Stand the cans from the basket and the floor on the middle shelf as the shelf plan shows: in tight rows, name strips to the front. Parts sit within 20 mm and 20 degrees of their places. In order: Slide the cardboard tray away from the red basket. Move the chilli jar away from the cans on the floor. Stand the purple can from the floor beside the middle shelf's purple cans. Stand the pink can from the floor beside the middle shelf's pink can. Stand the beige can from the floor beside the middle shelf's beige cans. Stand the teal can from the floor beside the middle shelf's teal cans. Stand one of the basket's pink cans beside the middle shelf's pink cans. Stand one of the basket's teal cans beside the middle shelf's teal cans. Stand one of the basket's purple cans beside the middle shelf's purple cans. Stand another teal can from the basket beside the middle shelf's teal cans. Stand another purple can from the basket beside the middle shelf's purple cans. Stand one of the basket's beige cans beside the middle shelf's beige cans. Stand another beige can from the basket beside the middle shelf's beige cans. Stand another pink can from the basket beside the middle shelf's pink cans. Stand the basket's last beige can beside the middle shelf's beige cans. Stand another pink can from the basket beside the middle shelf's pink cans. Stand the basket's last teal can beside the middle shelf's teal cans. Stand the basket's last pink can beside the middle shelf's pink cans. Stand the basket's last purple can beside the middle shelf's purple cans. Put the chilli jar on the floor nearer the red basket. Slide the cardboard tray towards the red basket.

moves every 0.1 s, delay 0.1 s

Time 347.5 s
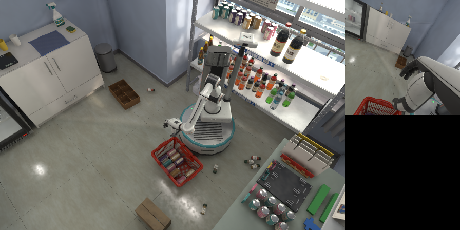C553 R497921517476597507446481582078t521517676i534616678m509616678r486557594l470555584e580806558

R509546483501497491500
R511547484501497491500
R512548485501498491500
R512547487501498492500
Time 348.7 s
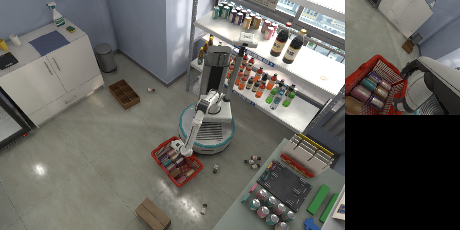C553 R516987502510598515437495578078t521517676i534616678m509616678r486557594l470555584e565843525

R514549498500500495500
R513548499500500495500
R512546500500500496500
R511545500500500497500
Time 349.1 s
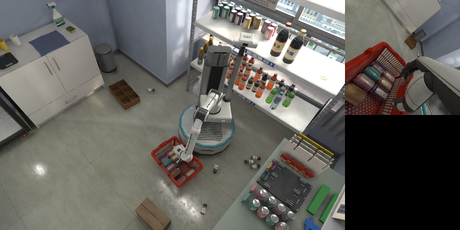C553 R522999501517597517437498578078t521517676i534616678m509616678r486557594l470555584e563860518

R510545500500499497500
R507543501
R505542501499500499500
R504541501
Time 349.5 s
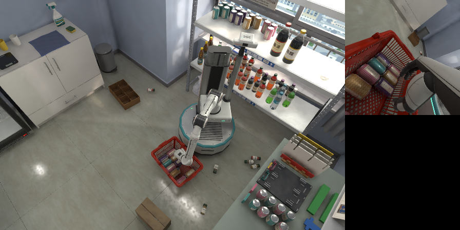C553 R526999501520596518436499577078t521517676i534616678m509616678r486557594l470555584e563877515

R503538501
R502530501
R501520501
R500509500
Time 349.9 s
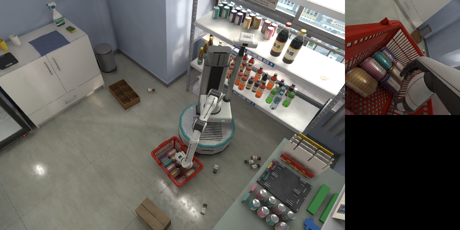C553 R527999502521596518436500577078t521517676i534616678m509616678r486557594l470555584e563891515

hold
hold
hold
R497507506
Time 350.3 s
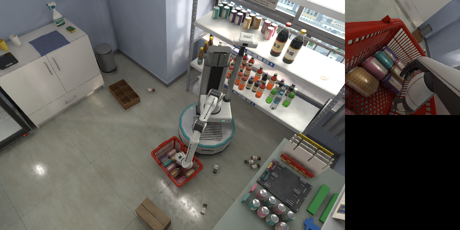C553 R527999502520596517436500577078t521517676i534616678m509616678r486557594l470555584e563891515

R493515512
R492522516
R493524514
R497525510
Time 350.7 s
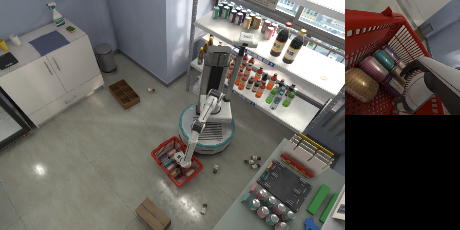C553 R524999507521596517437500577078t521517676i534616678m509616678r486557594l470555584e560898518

R499523503
R501520499
R503517498
R504513496
